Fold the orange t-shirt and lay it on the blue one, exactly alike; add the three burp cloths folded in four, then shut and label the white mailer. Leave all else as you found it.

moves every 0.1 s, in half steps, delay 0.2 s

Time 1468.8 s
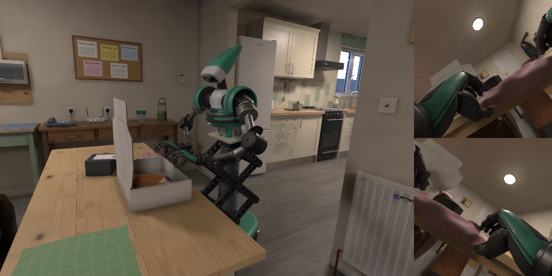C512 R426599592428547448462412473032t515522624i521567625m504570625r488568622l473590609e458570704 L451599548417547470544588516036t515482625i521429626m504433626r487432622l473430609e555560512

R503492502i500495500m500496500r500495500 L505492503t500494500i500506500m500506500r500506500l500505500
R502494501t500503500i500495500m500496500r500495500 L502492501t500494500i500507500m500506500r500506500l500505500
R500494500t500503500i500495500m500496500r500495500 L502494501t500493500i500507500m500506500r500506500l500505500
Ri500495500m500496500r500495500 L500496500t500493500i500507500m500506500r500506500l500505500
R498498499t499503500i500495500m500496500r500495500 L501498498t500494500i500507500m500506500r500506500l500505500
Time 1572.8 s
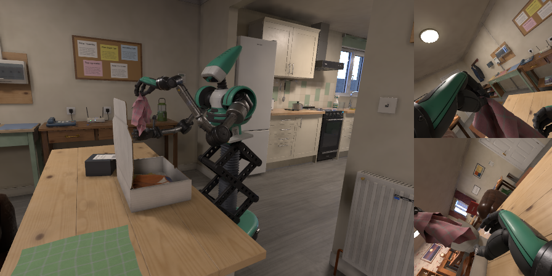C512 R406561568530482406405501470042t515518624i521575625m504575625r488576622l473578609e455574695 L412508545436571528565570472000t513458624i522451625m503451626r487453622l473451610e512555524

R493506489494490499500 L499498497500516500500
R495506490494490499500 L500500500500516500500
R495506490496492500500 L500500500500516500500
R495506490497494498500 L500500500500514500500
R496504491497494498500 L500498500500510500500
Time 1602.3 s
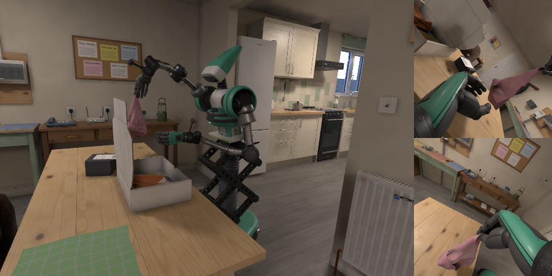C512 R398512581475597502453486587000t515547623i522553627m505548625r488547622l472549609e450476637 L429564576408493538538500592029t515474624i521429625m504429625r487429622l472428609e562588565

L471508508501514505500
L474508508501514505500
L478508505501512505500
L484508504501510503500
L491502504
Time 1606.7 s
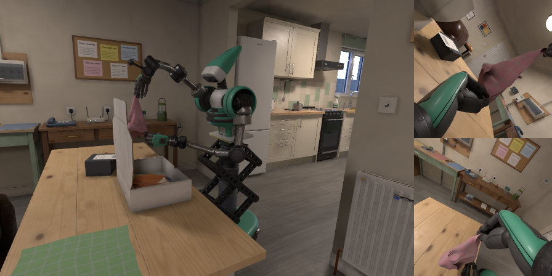C512 R398512581475597502453486587000t515547623i522553627m505548625r488547622l472549609e450476637 L409568585418486555555500583000t515461625i521449626m504452625r487453622l472451609e544591571

Lt502488496i499507498m500503499
Lt503474488i498514494m501507496
Lt505460480i497522489m501511494
Lt506459478i497523488m501512493
hold
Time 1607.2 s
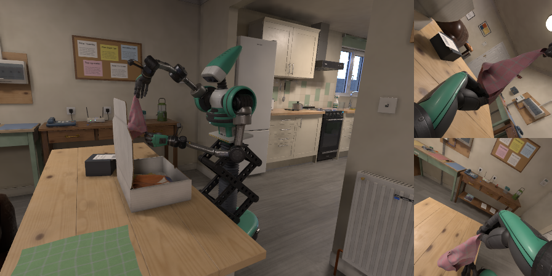C512 R398512581475597502453486587000t515547623i522553627m505548625r488547622l472549609e450476637 L409568585418486555555500583000t514458625i520450626m504452626r487453622l472451609e544591571

Lt506462479
Li496523488
hold
hold
hold
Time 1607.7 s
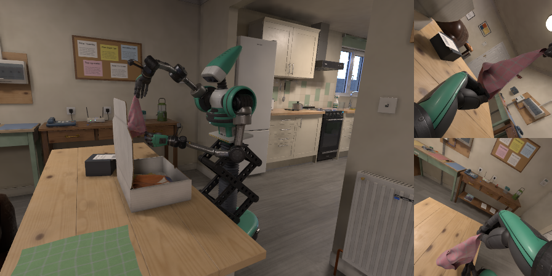C512 R398512581475597502453486587000t515547623i522553627m505548625r488547622l472549609e450476637 L409568585418486555555500583000t514454624i522450626m504453626r487453622l472451609e544591571

hold
hold
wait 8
R499502502 L503500499496500500500
R499504502500498500500 L506500494489500498500
R499504502501496498500 L510498487486500496500e507494450
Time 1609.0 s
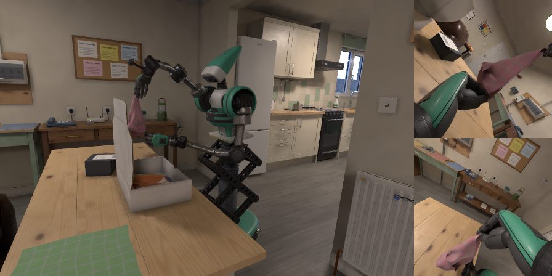C512 R398512581475597502453486587000t515547623i522553627m505548625r488547622l472549609e450476637 L409568585418486555555500583000t514454624i522450626m504452626r487453622l472451609e544591571

R501504503501496498500e489504510 L514498481484498495500e510490441
R500506504500496500500e491500511 L518496478484498495500e513488444
R499506506502494501500e497494510 L517494475481498496500
R500506504502494501500e498494511 L520494475478498494500
R500508504500494500500e495496511 L521492473478498494500
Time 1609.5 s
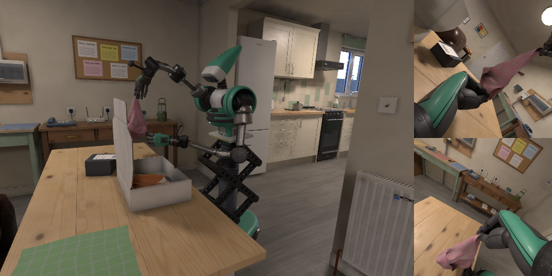C512 R397514581476597502450486586000t515547623i522553627m505548625r488547622l472549609e448476639 L412568581417495555555509583000t514454624i522449626m504452626r487453622l472451609e546589559

R498508503501494498500 L520490470475498494500
R499508506501492498500 L519490472475498494500
R499508506501492498500 L519484469474498493500
R499510506500492500500 L520482470472498492500
R500510504502492501500 L520480470472498492500
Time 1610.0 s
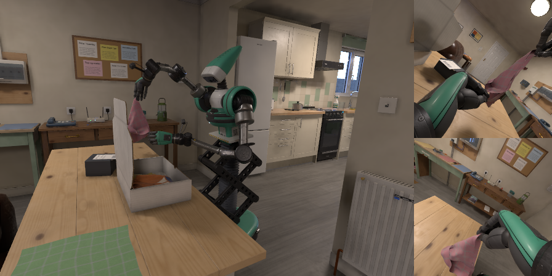C512 R397516582476597501445485582000t515548622i522553626m505548625r488547622l472549609e447475643 L417566573416512553554524581000t514454624i522449626m504452626r487453622l472451609e550583543

R500510504503492499500 L518480471472498492500
R499510506501492498500 L516480470471498494500e506450443
R499510506501492498500 L515478467469498493500e507448446
R499510506501492498500 L514476466470498491500e506450452
R499512506502492501500 L511474470470498491500e504450455
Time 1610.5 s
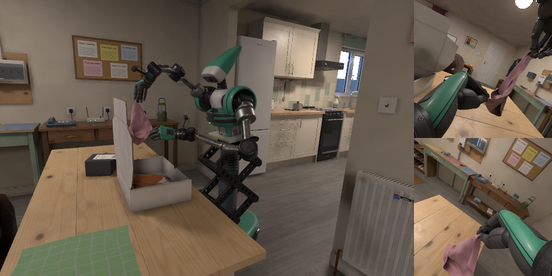C512 R397519584476597501438484577000t515548622i522553626m505548625r488547622l472549609e445474647 L422562564416530545554541573000t514453624i522449626m504452626r487453622l472451609e552572527

R497510505502490501500 L510472471469498493500e501450461
R497510505501490498500 L508472472469498493500
R498510508501492498500 L507470474470498491500
R499510506500492500500 L504466474470498491500
R499510506500492500500 L501464475469498493500
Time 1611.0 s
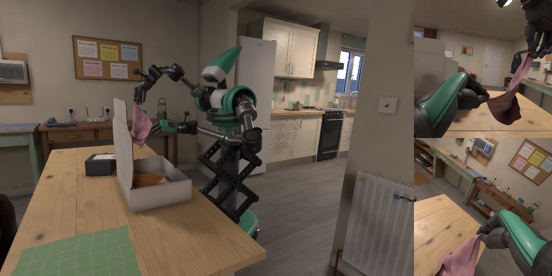C512 R396522585477597500432484571000t514548622i522553626m505548625r488547622l472549609e443474650 L425555555418547532556557560000t514453624i522449626m504452626r487453622l472451609e553558515

R499510506503492499500 L499466478471498494500
R499510506503492499500 L498466480472496492500
R499510506501492498500 L494464482472498492500m501512493
R499508506500492500500 L493464484474498493500
R500508504500492500500 L492466486475498494500
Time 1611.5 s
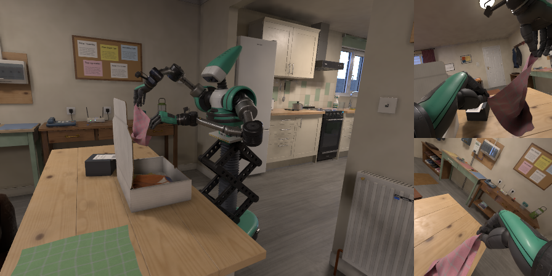C512 R396525587477597500426483566000t514548622i522553626m505548625r488547622l472549609e442474654 L425547548421560514559568544000t513453624i522449626m504452626r487453622l472451609e551548509

R498508503501492498500 L492466490475498494500
R498508503503494499500 L491468492476498493500
R499508506502494501500t506530482 L490470494478498494500e476478493
R500506504500494500500 L490472494480498495500
R498504503500496500500 L490472497481498496500
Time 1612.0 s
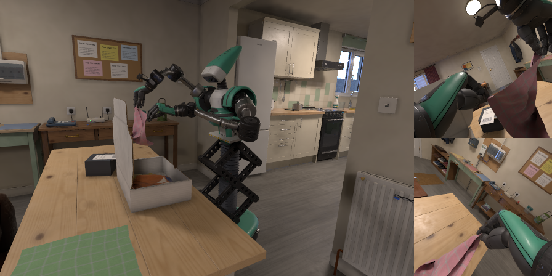C512 R395527588478597499422483560000t514548622i522552626m505548625r488547622l472549609e441474657 L423538544425566498563573528000t513453624i522449626m504452626r487453622l472451609e546542507

R500506504501496498500 L491476499483498497500
R501506503501496498500 L492480498486500496500
R499504502500496500500 L492484498489500498500
L496488500494500499500
hold
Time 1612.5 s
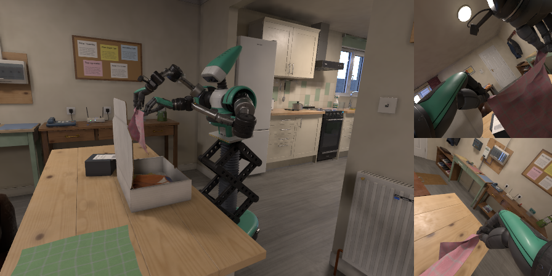C512 R395529589478598498419483556000t514548622i522552626m505548625r488547622l472549609e440475659 L421531543427567486565574517000t513452624i522449626m504452626r487453622l472451609e540539506

hold
hold
hold
hold
hold
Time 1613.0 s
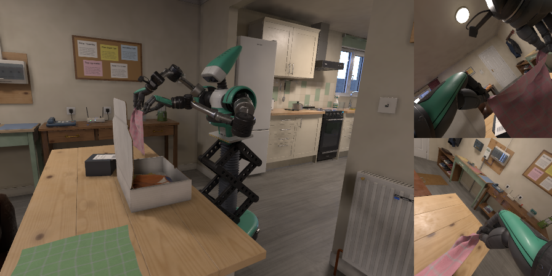C512 R395530589478598498419483556000t514548622i522552626m505548625r488547622l472549609e440475660 L420530543428567484566574515000t513452624i522449626m504452626r487453622l472451609e539538506

hold
hold
hold
hold
hold
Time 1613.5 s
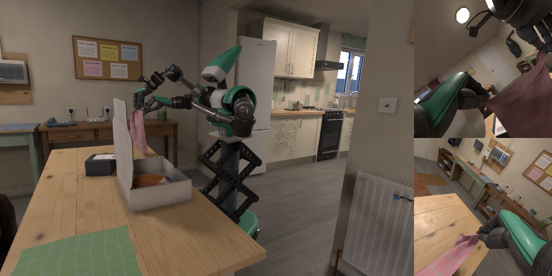C512 R395530589478598498419483556000t514548622i522552626m505548625r488547622l472549609e440475660 L420530543428567484566574515000t513452624i522449626m504452626r487453622l472451609e539538506

hold
hold
hold
hold
hold
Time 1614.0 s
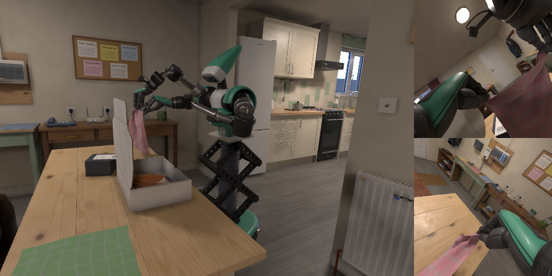C512 R395530589478598498419483556000t514548622i522552626m505548625r488547622l472549609e440475660 L420530543428567484566574515000t513452624i522449626m504452626r487453622l472451609e539538506

hold
hold
hold
hold
hold
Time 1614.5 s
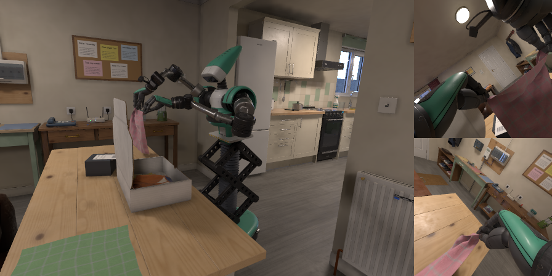C512 R395530589478598498419483556000t514548622i522552626m505548625r488547622l472549609e440475660 L420530542428567484566574515000t513452624i522449626m504452626r487453622l472451609e539538506

hold
hold
hold
hold
hold
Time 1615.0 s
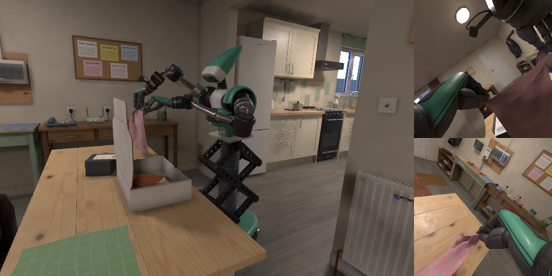C512 R395530589478598498419483556000t514548622i522552626m505548625r488547622l472549609e440475660 L420530543428567484566574515000t513452624i522449626m504452626r487453622l472451609e539538506

hold
hold
hold
hold
hold
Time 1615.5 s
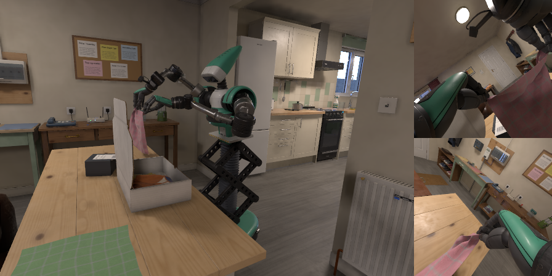C512 R395530589478598498419483556000t514548622i522552626m505548625r488547622l472549609e440475660 L420530543428567484566574515000t513452624i522449626m504452626r487453622l472451609e539538506

hold
hold
R506500506 L506500501499504497500
R513500510e505490508 L513500506500510493500
R518500513501500498500 L516498508500514493500
R519500514 L518498509501516491500
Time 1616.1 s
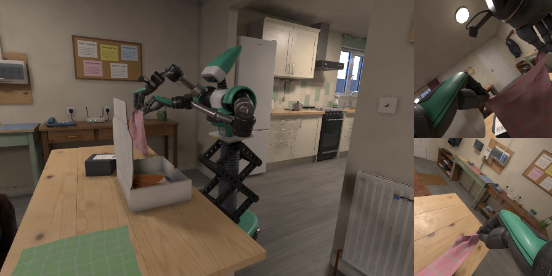C512 R395530589478598498419483556000t514548622i522552626m505548625r488547622l472549609e440474660 L420530543428568485566573514000t513452624i522449626m504452626r487453622l472451609e540538506

R518500513503500499500 L520500510500518488500
R518500513 L520500510500518488500
R520502517 L523502509500520488500
R522502518501500498500 L524502510500520488500
R525502517 L524500510500522488500
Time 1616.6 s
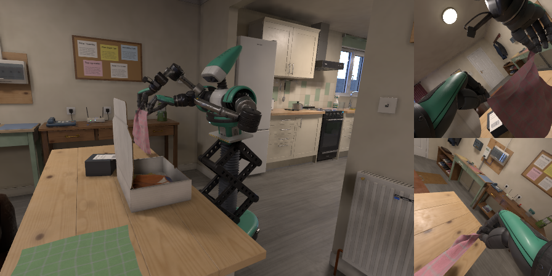C512 R400530593478598499418482555000t514548622i522552626m505548625r488547622l472549609e441472663 L425530545433574495574567503000t513452624i522449626m504452626r487453622l472451609e546532504

R525502517501500498500 L524500510501522487500
R525504517 L524500510501522487500
R525504517503500499500e506492509 L524502510499522486500
R526504516e508490507 L526502511499518486500
R527504517 L527502514498512487500
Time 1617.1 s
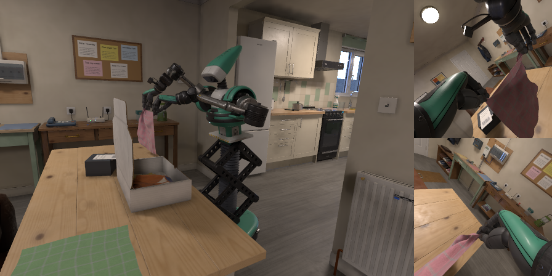C512 R407531597479598500418483555000t514548622i522552626m505548625r488547622l472549609e441471667 L432531549442581508580558488000t513452624i522449626m504452626r487453622l472451609e553526503

R527502517501502498500 L527502514498504487500
R526504518 L527504514498500487500
R525506517 L525504513497500489500
R526506516 L525506513497500489500
R524506515 L525506513497500489500
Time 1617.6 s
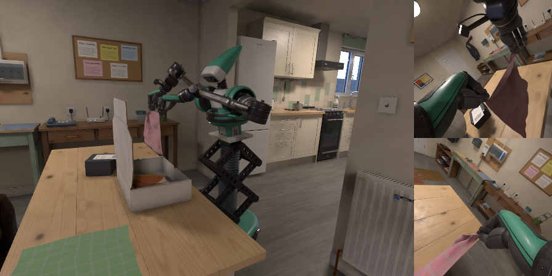C512 R414532601480598501418483555000t514548622i522552626m505548625r488547622l472549609e442470670 L440532553453588512585548479000t513452624i522449626m504452626r487453622l472451609e555523503

R524506515 L524506510496500488500
R522508513 L523506509496500491500
R518508513 L520508510498500492500
R516508512 L516510508497500493500
R517508510e505494503 L515510507497500493500
